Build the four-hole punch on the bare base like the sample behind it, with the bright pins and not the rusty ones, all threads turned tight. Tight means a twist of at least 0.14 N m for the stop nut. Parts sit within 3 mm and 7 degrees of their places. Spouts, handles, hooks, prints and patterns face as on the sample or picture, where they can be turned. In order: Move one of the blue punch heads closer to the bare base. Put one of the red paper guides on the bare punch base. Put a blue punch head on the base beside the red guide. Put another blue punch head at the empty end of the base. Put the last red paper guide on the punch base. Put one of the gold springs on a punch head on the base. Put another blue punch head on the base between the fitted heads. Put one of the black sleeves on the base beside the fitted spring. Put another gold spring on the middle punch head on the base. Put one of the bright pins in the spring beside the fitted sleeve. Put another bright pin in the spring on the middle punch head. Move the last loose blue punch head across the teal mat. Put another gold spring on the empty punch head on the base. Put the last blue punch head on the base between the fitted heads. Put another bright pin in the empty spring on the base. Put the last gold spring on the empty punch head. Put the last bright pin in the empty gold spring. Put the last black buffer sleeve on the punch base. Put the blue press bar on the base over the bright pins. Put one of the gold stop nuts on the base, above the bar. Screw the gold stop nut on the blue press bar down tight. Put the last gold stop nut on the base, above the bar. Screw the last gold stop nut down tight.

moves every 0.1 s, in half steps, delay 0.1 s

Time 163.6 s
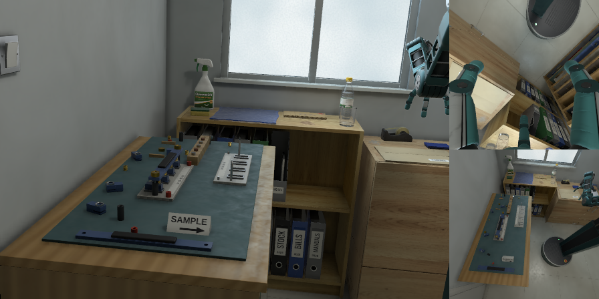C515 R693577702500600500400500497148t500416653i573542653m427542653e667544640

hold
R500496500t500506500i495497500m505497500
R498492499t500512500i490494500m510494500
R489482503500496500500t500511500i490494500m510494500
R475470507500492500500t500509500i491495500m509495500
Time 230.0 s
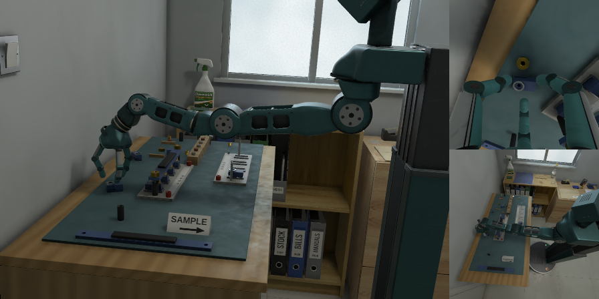C515 R416621606493600501599507492051t500467652i529517653m471517653e501571588

R502510501
R501520503498498499500
R499528502
R499528502
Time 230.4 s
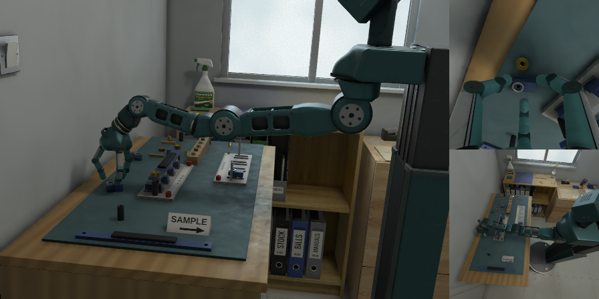C515 R416624606493600500600506493051t500467652i529517653m471517653e501571588

R500524500
R500514500
R500504500
hold
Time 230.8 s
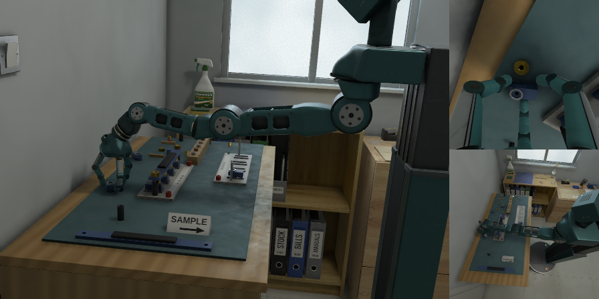C515 R416628606493600500600507493051t500467652i529517653m471517653e501572588

hold
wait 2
Rt500505500i496497500m506497499
hold
R499500497t500505500i496497500
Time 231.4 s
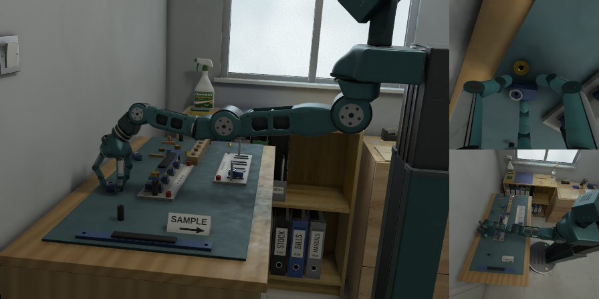C515 R416628606493600500600507493046t500469652i527516653m473516653e501573588

Rt500505500i496497500m504497500
Rt500505500i496497500m504498500
Rt500505500i496497500m504498500
Rt500505500i495497500m499500500
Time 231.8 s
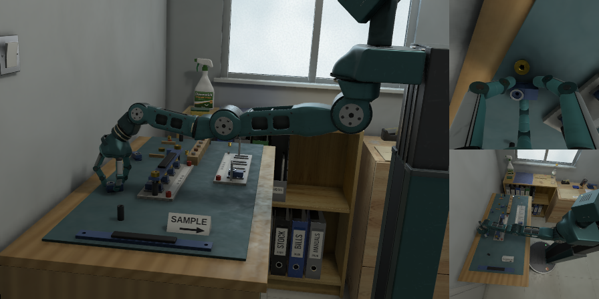C515 R416628606493600500600507493036t500474653i523513653m477513653e501572588

Rt500501499i499499499m502499499
Rt500503498i495497497m507496497
R500500500t500504498i494497497m510494496
R500496500
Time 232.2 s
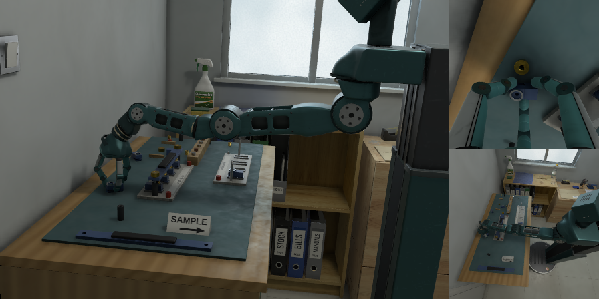C515 R416628606493600500600506493031t500477652i520511652m478513652e501572588

R500492500i495498498
R503482503i495497498m508495497
R506468506
R515456517
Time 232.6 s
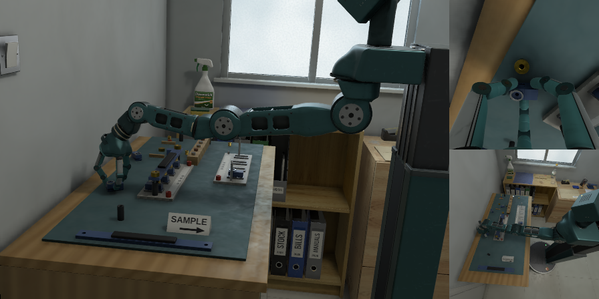C515 R416626606494600500600506493030t500478652i519511651m478513652e502574589

R532448533500504500500
R550450549500506500500
R562452562500508500500
R569454568500508500500
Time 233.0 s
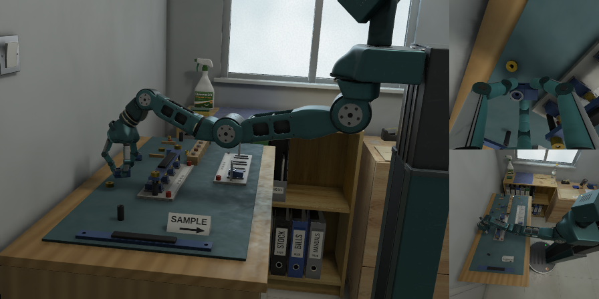C515 R424616614493600500599507490029t500478652i518510651m477513653e506582594

R570456570501510498500
R570458570501510498500
R572462571499510497500
R574470571499510497500
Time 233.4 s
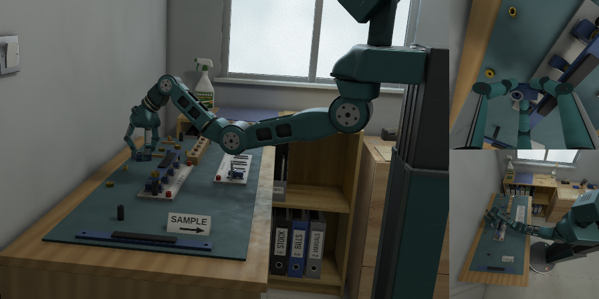C515 R439607629493600501598507483029t500478652i518510651m477513653e511587603

R576482572501512498500
R578492573500512500500
R578498573500512500500
R580500573499514497500
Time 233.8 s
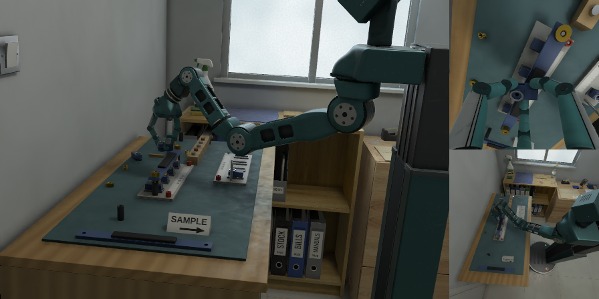C515 R455603645493600501597507475029t500478652i518510651m477513653e519591613

R580502571499514497500
R580504571500514500500
R580506571500514500500
R581506569501514498500
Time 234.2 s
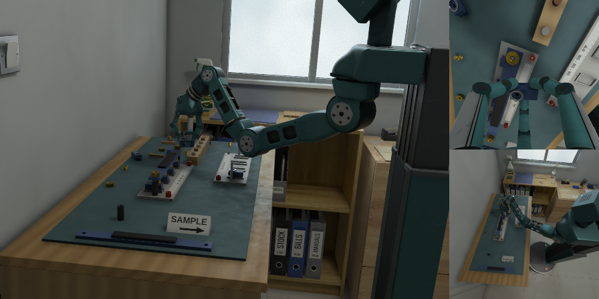C515 R473604660493600502593507465029t500478652i518510651m477513653e528594621

R581508569501514498500
R581508569500514500500
R581508568500514500500
R581508568501514498500
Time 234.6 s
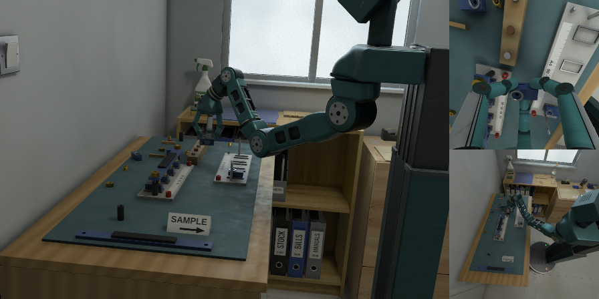C515 R490606675494600502589506455029t500478652i518510651m477513653e539596629

R581508568501514498500
R581508568500514500500
R582510566500514500500
R576516559500514500500
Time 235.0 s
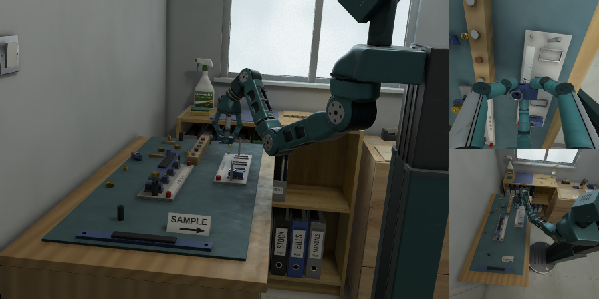C515 R508608690495600503584506446029t500478652i518510651m477513653e550596636

R562528549502510501500
R540542532500506500500
R520550515500504500500
R507544504
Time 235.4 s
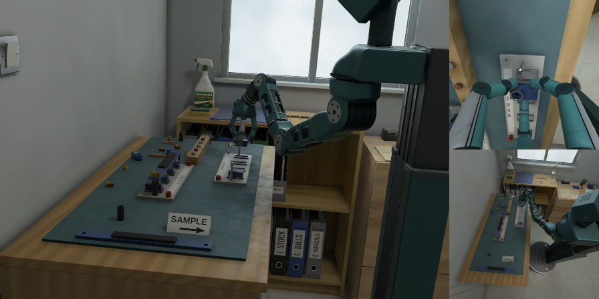C515 R520616699495600503580506441029t500478652i518510651m477513653e556599637

R502528501
R500512500
hold
hold
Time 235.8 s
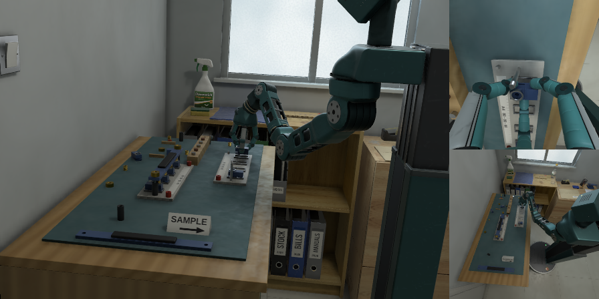C515 R520621699495600503580506440029t500478652i518510651m477513653e557601635

hold
hold
R501498498
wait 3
R500498500496502499500
R499498502494502500500
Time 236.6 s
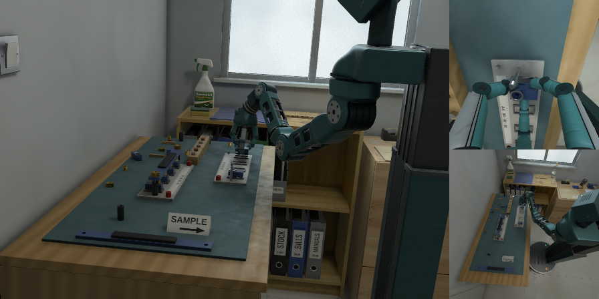C515 R520621699495600502580505440029t500478652i518510651m477513653e557601636

R499498502494502500500
hold
R500510500
R500520500
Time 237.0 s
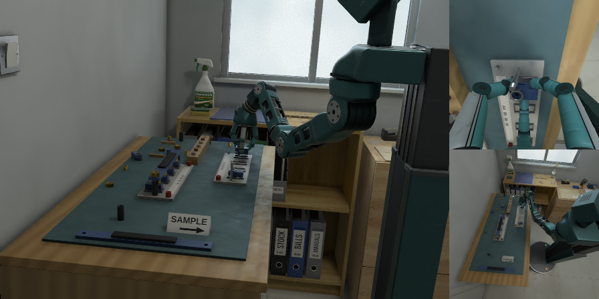C515 R520622700495600499579504439029t500478652i518510651m477513653e557599636

R500522500
R500514500
R501506498
R501502498
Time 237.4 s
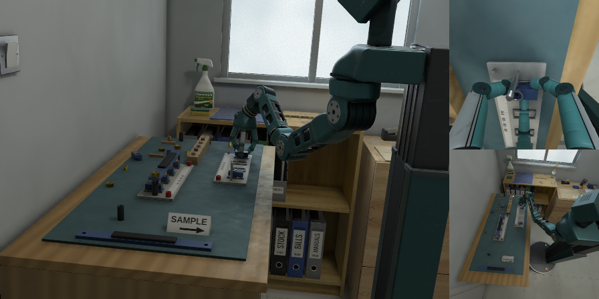C515 R520625700495600500579504439029t500479652i518510651m477513653e557601635

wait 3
Rt500502499i498499499m504498498
Rt500499500i499500500m501500500
R501498498i501501500m499500500
R501496498t500498500i502501500m499501500
R500492500t500497500i502501500m498501500
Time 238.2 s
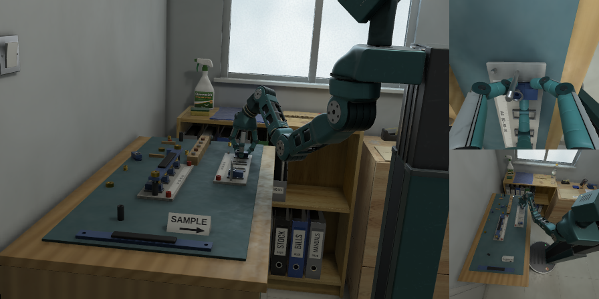C515 R520625700495600500579504439031t500478652i519511651m476514653e557601635

R500484500t500497500i503502500m498501500
R501468498t500497500i503502500m498501500
R498450499m499500500
R496438499502496501500t500498500i502501500
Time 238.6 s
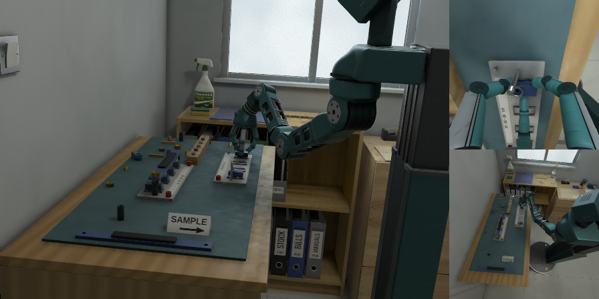C515 R520620700495600500579504439038t500474652i522513651m474515653e556598637

R493434496502490501500t500498501i502501501
R482444490506474502500
R467460483511458504500i502501501
R454476479517444505500t500499500
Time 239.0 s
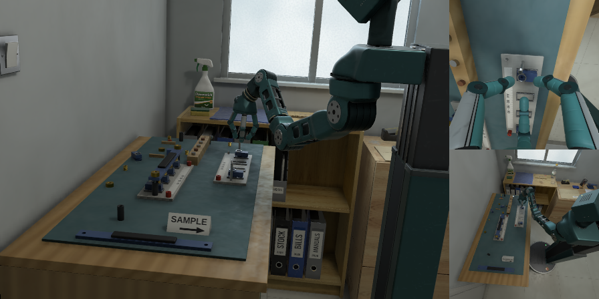C515 R517608698494600502587507450041t500472653i524514652m474515653e554592640

R446486477520434504500
R443490480522430503500
R441490481523428501500
R438492483523430501500
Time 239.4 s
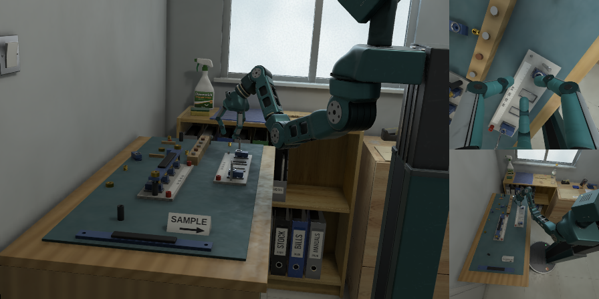C515 R505605694488598513599513498042t500471652i525514653m474515653e550591639

R436492484523430499500
R433492485526430498500
R431492485528430498500
R431494485528432496500
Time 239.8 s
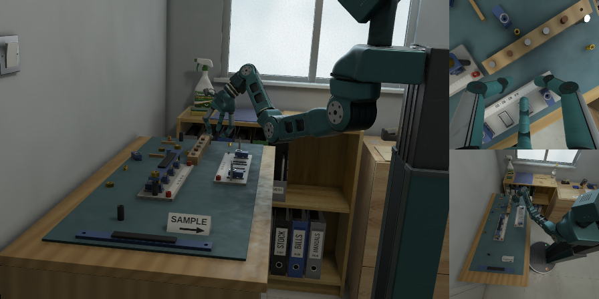C515 R491603691480595523586507550042t500471652i525514653m474515653e544585638

R431492487528432496500
R430492484531432495500
R428492482532434493500
R429494480534436492500
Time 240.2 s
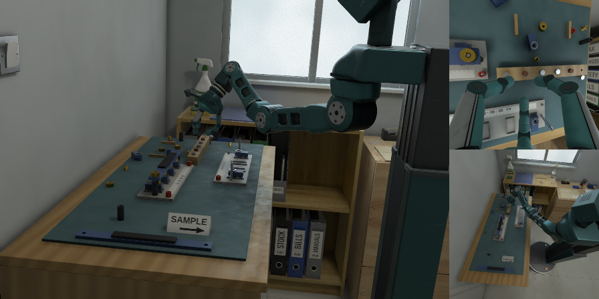C515 R476601688469590530551489585042t500471652i525514653m474515653e535575636

R429494478536436492500
R431494474536436492500
R431494472537436491500
R433494466538438491500
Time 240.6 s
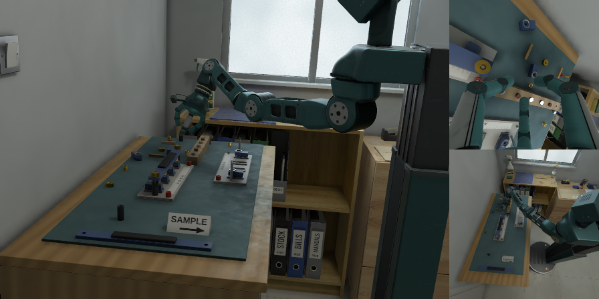C515 R461600683459584536506463593042t500471652i525514653m474515653e526564631

R436494463539440489500
R440496458540440487500
R443494455538440487500
R449496450537442482500
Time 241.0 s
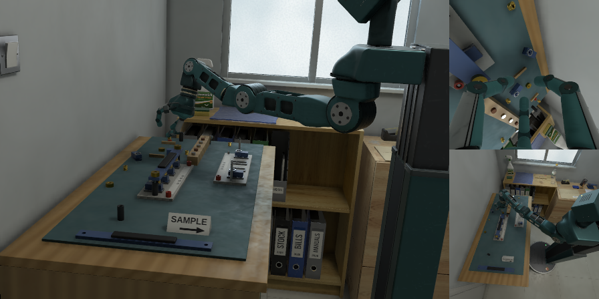C515 R447599675449577538463440572042t500471652i525514653m474515653e517560622

R452496445536442480500
R458498441534442477500
R463496438532442477500
R469496433531442474500
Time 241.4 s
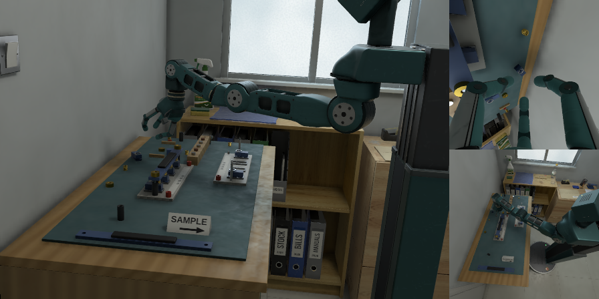C515 R437598663445576535431435531042t500471652i525514653m474515653e510558612

R475498431530442472500
R482498429526440470500
R487498427524440470500
R492498426524440470500
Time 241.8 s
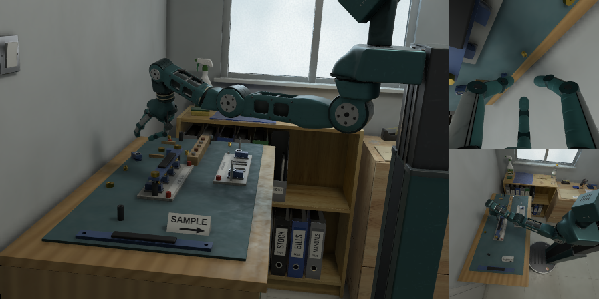C515 R432598648447581526415450484042t500471652i525514653m474515653e504561602

R494498427524438470500
R498498426522436471500
R507500425520436471500
R516500423519436472500
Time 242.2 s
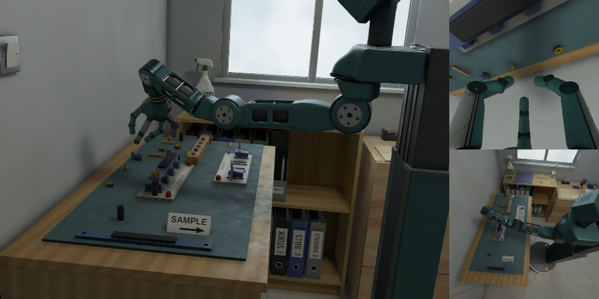C515 R431598632455588518425474439042t500471652i525514653m474515653e502570591

R521500421519434474500
R523502421517432474500
R521502425514432475500
R522502429514432477500
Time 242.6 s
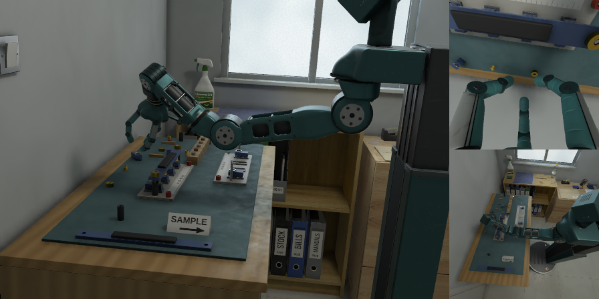C515 R436598615466593511461496408042t500471652i525514653m474515653e502582581

R524502432514430477500
R521502433512430476500
R521502433509430478500
R518502435507428479500
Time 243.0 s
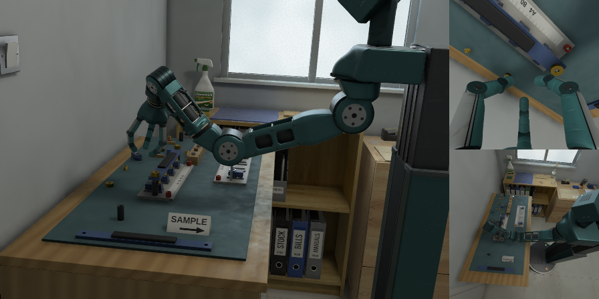C515 R441598600478597505512508401042t500471652i525514653m474515653e504589574

R517502438506428481500
R515504440504428480500
R510504442504430480500
R505504449501438484500
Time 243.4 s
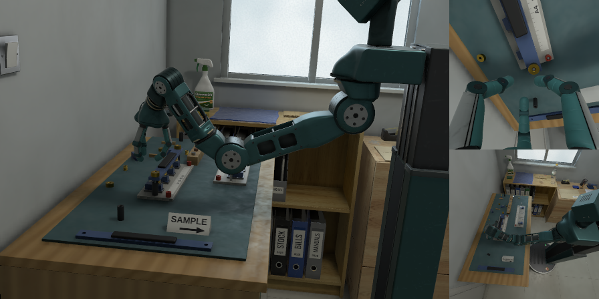C515 R445599586491600501561506421042t500471652i525514653m474515653e505591570

R504504459500448487500
R502502473499466491500
R500500485499482496500
R500500494499492497500
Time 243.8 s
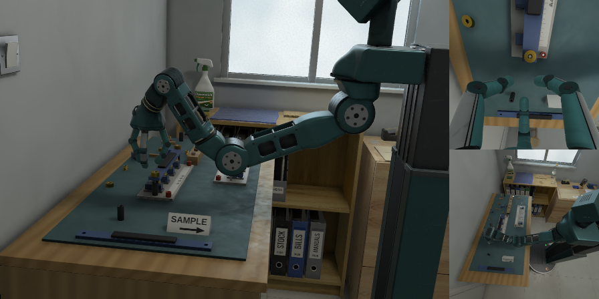C515 R445600579500600500584500446042t500471652i525514653m474515653e504591568

hold
hold
hold
B500500503
B500500510
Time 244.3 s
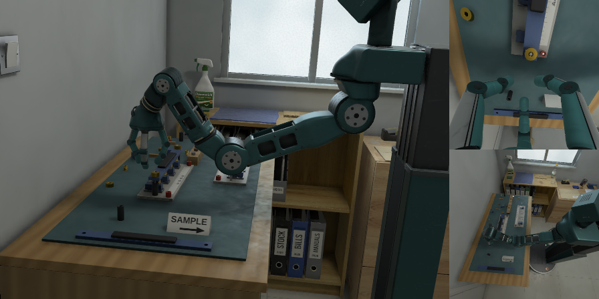C515 R445600578501600500585499448042t500471652i525514653m474515653e504591568

B499500518
B499500524
R501498498 B498500531
B498500537
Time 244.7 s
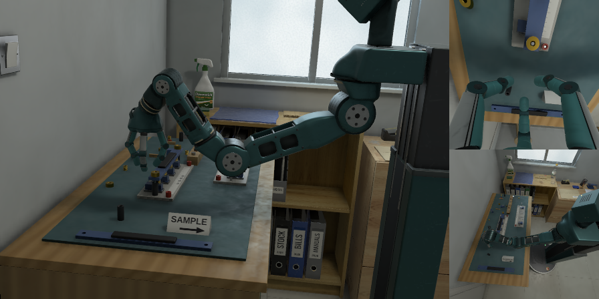C515 R445600570500600500588499452042t500471652i525514653m474515653e505591562

R501500498 B498500544
B498500549
B498500555
B497500560
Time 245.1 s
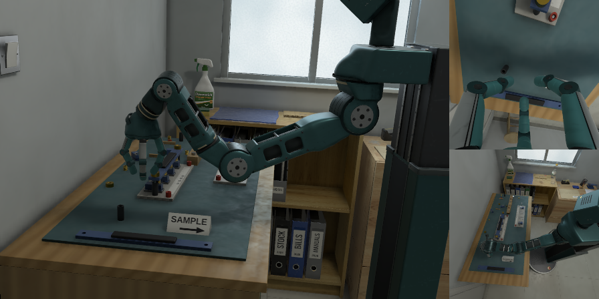C515 R447600548501600500594499465042t500471652i525514653m474515653e507591547

B497500565
R501498498 B497500569
B497500573
R501500498 B496500576
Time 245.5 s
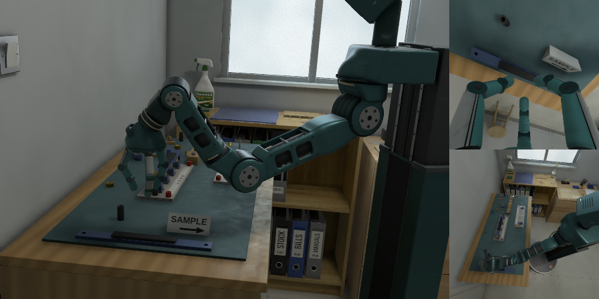C515 R453599522501600500598499481042t500471652i525514653m474515653e511591533

B496500580
B496500583
B496500584
B496500585
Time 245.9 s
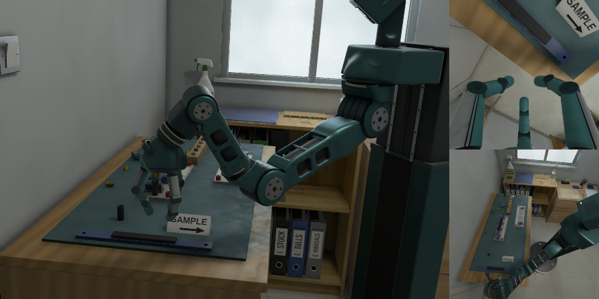C515 R471600484501600500600499507042t500471652i525514653m474515653e527591508

B496500586
B496500587
B496500587
B496500585
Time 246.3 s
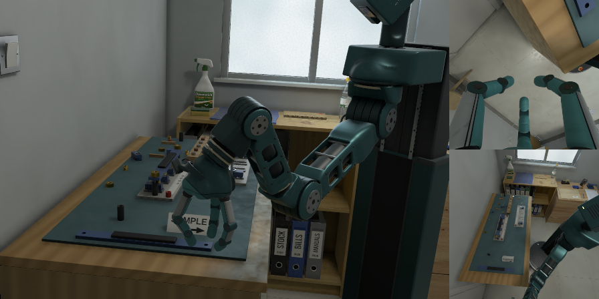C515 R494600456500600500596499529042t500471652i525514653m474515653e540591494

B496500583
B496500581
B497500579
B497500576
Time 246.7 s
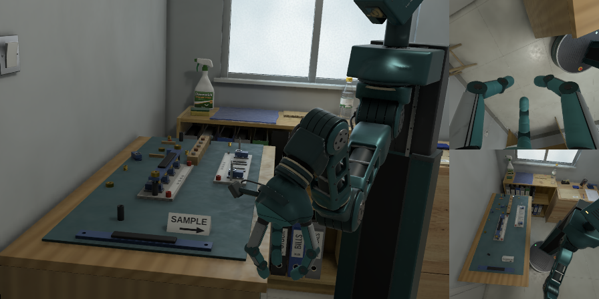C515 R530600431500600501584499555042t500471652i525514653m474515653e566591479

B497500572
B496500568
B497500563
B497500558
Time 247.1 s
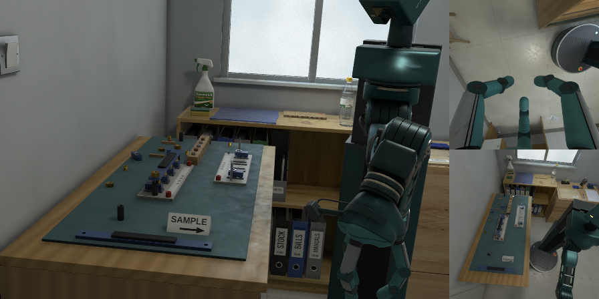C515 R561600418500600501570499571042t500471652i525514653m474515653e586591473

R497500501 B497500552
B497500545
B498500540
B499500534
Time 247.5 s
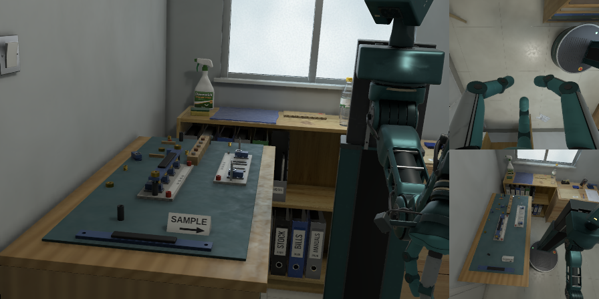C515 R584600414500600501559500581042t500471652i525514653m474515653e599591472

B499500527
R498500499 B499500519
B499500513
B499500507
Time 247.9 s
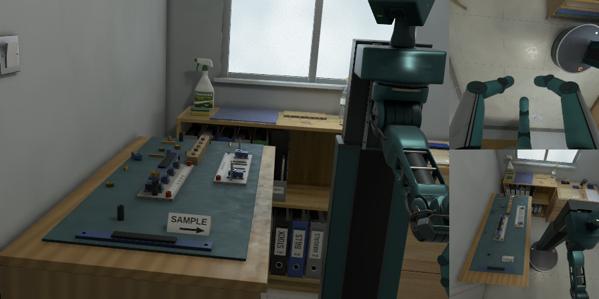C515 R595600413500600501553500585042t500471652i525514653m474515653e606591471

R498500499 B497500502
B490500499
B481500499
B472500501
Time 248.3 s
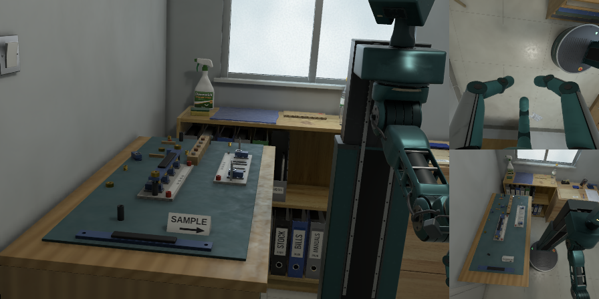C515 R596600414500600501552499585042t500471652i525514653m474515653e606591473

B464500502
B455500503
B448500502
B443500502
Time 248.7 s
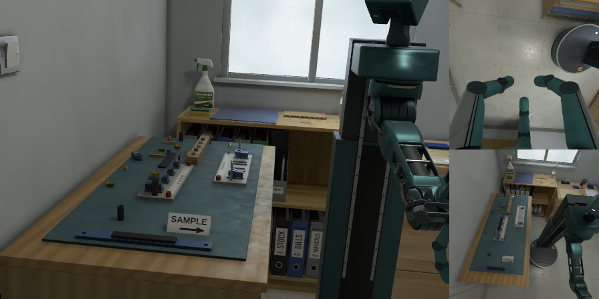C515 R599600431500600501552499585042t500471652i525514653m474515653e609591494

B439500501
B434500501
B431500501
B430499501
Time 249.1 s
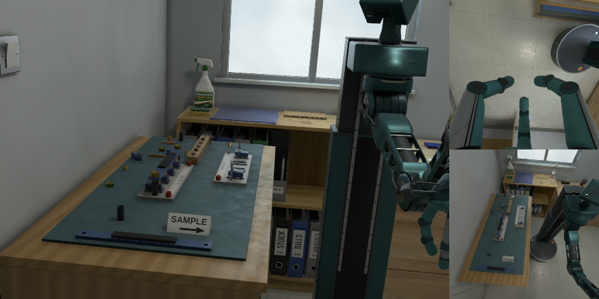C515 R603600458500600501552499585042t500471652i525514653m474515653e613591521

B429499501
B430500499
B432500498
B436500500
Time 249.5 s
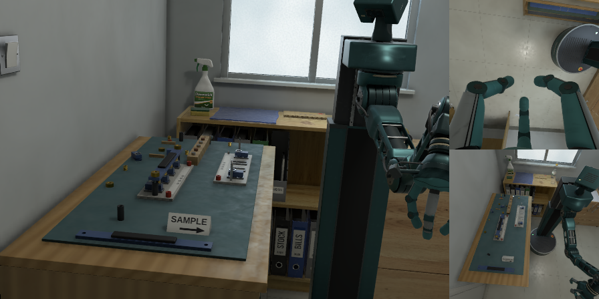C515 R607599489500600500552500585042t500471652i525514653m474515653e617591551

B440500501
B446500500
B453500500
B460500500
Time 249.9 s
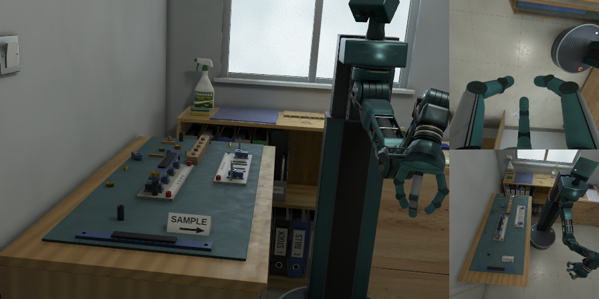C515 R610599511500600500552500585042t500471652i525514653m474515653e620591570

B467500500
B476500500
B485500500
hold
